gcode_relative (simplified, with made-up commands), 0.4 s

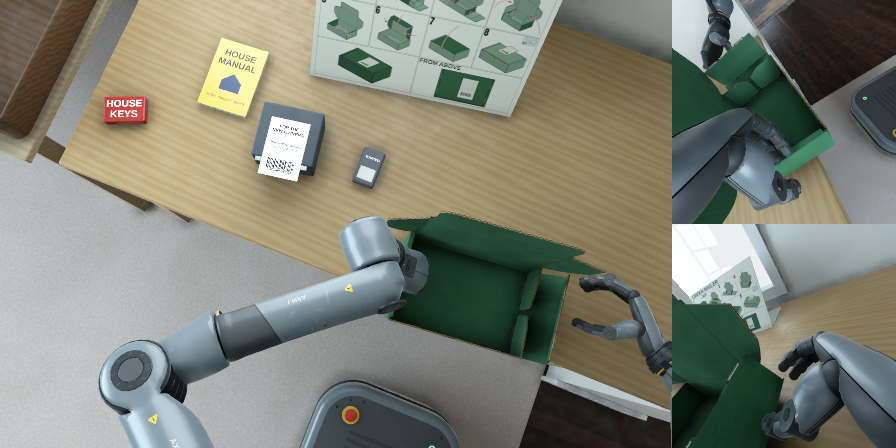R 564 -151 852, -12 88 -46, 99 8 -11, 57, tips 17 11 123, 27 84 124, 6 84 124, -16 84 121. L 477 190 859, -4 23 -97, -13 96 23, 31, tips 17 -23 124, 26 -70 125, 6 -71 125, -15 -70 121. Base. Camera 378 253 1888, 15 6 -99, 37 -93 0

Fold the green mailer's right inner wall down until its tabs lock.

T1 G91 G1 X-14.2 Y-10.9 Z3.7 A-8.7 B-12.0 C5.9 S58.9
T2 G91 G1 X0.0 Y0.0 Z0.0 A0.0 B0.0 C0.0 S37.5
T2 M100 (middle) 0.0 1.1 -0.3
